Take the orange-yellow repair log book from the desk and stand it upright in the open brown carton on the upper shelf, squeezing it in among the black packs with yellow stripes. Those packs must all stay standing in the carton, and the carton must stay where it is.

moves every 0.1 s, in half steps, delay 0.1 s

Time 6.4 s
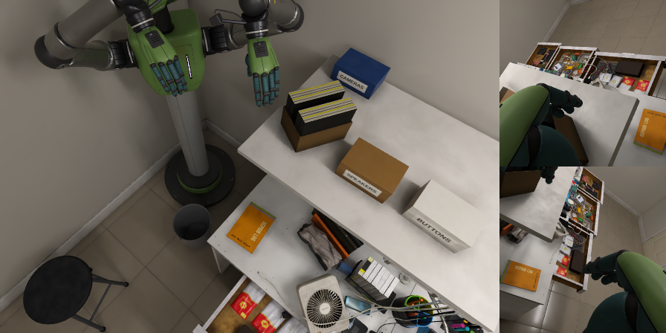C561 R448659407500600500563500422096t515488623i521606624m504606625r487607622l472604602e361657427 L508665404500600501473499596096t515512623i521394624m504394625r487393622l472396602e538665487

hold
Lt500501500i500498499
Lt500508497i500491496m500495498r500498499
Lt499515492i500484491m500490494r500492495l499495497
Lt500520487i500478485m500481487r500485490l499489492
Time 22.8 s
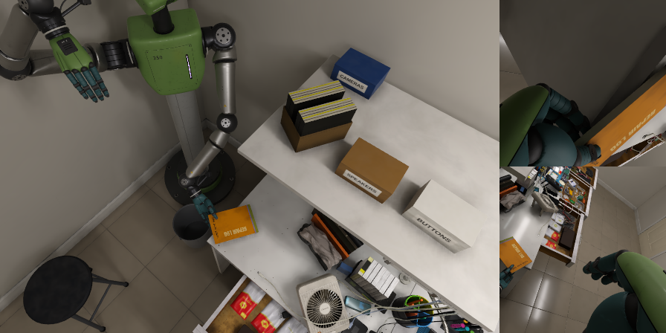C561 R393664405500600500563500422096t515488623i521606624m504606625r487607622l472604602e318674432 L470835366552483416473404504003t519467626i521447622m504451620r489456615l466388597e481772455

L501500498
Li499509496m499502499r499497500l498496496
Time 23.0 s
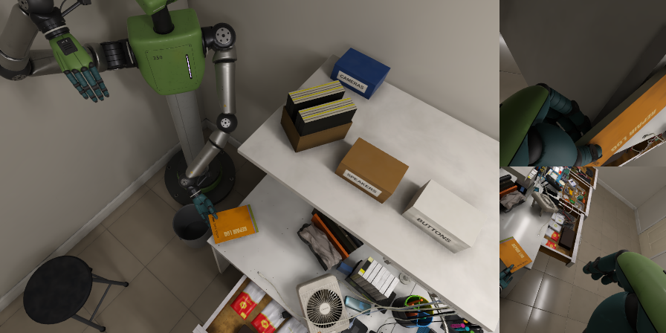C561 R393664405500600500563500422096t515488623i521606624m504606625r487607622l472604602e318674432 L469835366552483416473404503003t520467626i522448623m506451620r491456614l465386596e481772455

L500500500i498510495r499495500
L500498500499500502500i498511494m499503498r499494501
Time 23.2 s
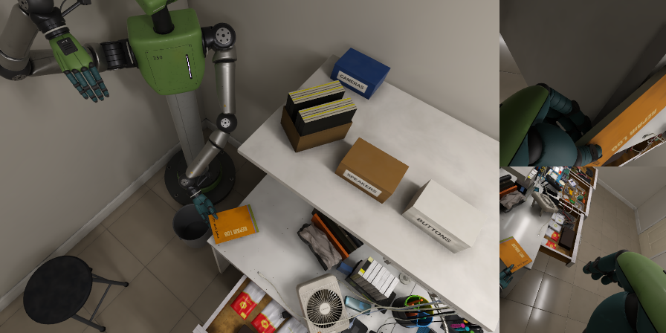C561 R393664405500600500563500422096t515488623i521606624m504606625r487607622l472604602e318674432 L470835366552483416473404503003t520467626i523447623m505450621r490455614l465386595e481772455

L500492500498500506500m499506497r498497501l499496496
L502482501497500510500i498513494m500508496r499501501l499496496e532500504
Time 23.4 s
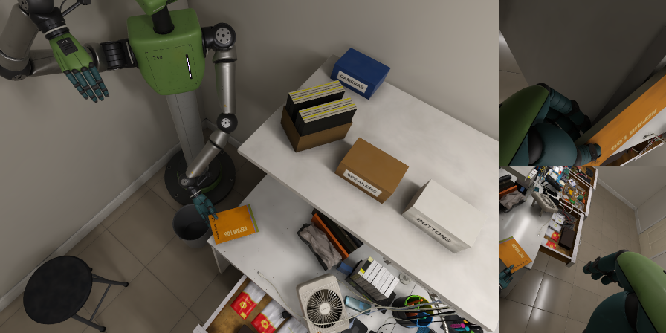C561 R393664405500600500563500422096t515488623i521606624m504606625r487607622l472604602e318674432 L469834366552483416474403504003t519466626i523447623m505450621r490451615l464385594e481771455

L504462501494500519500m501510495r499503500l499496496e558500509
L506444502491500531500
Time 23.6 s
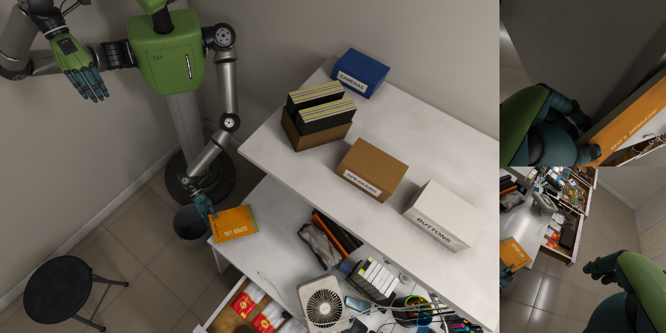C561 R393664405500600500563500422096t515488623i521606624m504606625r487607622l472604602e318674432 L470832366553485416479402505003t519466626i523447623m503451621r489452615l464383592e484771455

L512424502485500541500
L516414503482500551500m500501499r500501500l499496495
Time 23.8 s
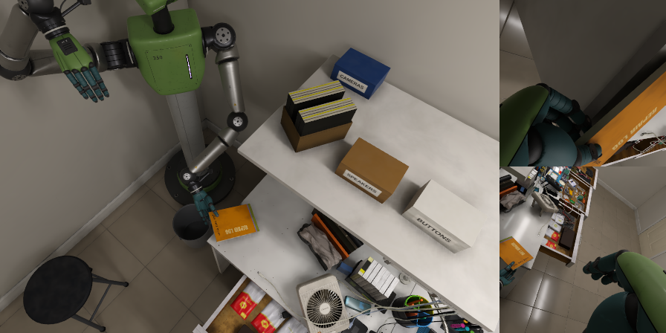C561 R393664405500600500563500422096t515488623i521606624m504606625r487607622l472604602e318674432 L470826367554489417493401508003t520466626i523447623m505451621r488453615l463381590e493770456

L520406504480500557500m500502497
L521404506479500561500m500503496l498496495
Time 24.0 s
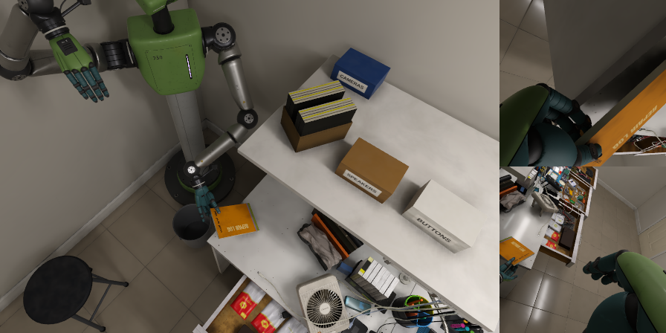C561 R393664405500600500563500422096t515488623i521606624m504606625r487607622l472604602e318674432 L472816367556495417513402515003t520466626i523447623m505450621r488454615l463380589e504768458

L521402506477500560500m500506495
L520404504475498559500m500508495l498496495
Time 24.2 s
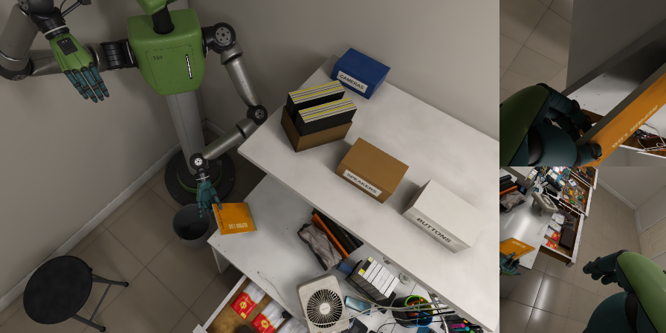C561 R393664405500600500563500422096t515488623i521606624m504606625r487607622l472604602e318674432 L475806368557502418535409522003t520466626i523447623m505450620r489454615l463379588e514765462

L515416498473494552500m501509496l499496495
L513428493468486542500
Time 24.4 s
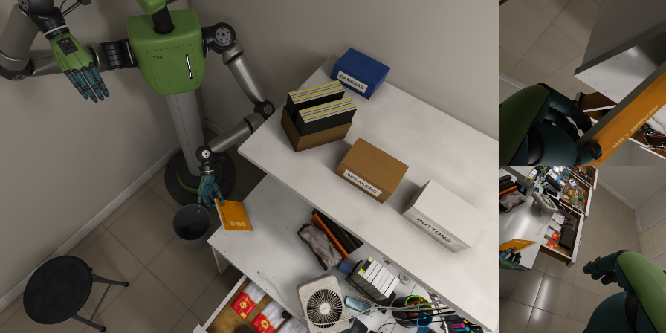C561 R393664405500600500563500422096t515488623i521606624m504606625r487607622l472604602e318674432 L477796368557507418554421530002t520466626i523447623m503451619r489454615l462377585e522764466

L507442485460472529500e485524508
L499452477454462521500m498502499l500501500
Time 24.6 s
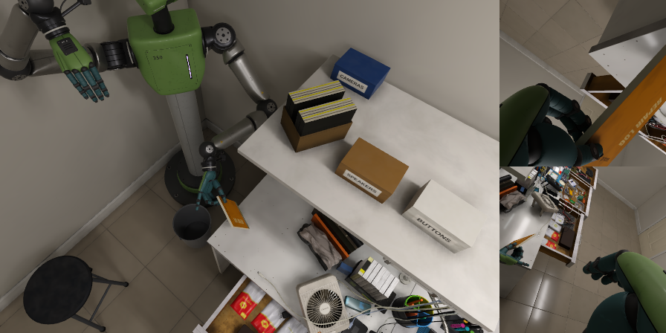C561 R393664405500600500563500422096t515488623i521606624m504606625r487607622l472604602e318674432 L478789367561506421562435543003t522467626i523447623m508451621r489454615l461375583e525764469

L494458473451458516500m498504498l500501501
L496458474452456514500m498505497l500502502
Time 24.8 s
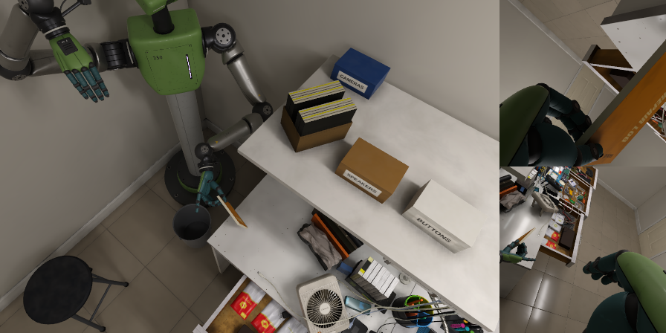C561 R393664405500600500563500422096t515488623i521606624m504606625r487607622l472604602e318674432 L478783365573499431559449563003t521467626i523447623m507450621r489454615l461375583e521768469

L496460474454456513500m499507495e423512464
L496462474457460510500m499509494e428498457
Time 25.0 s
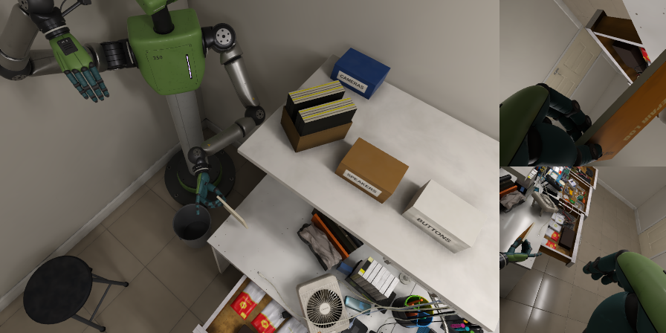C561 R393664405500600500563500422096t515488623i521606624m504606625r487607622l472604602e318674432 L478779362583492445549465580003t520466626i523448623m506450621r488454615l461376584e512772466

L496470480467470506500m499511493r501501499e441494467
L497482489477480506500
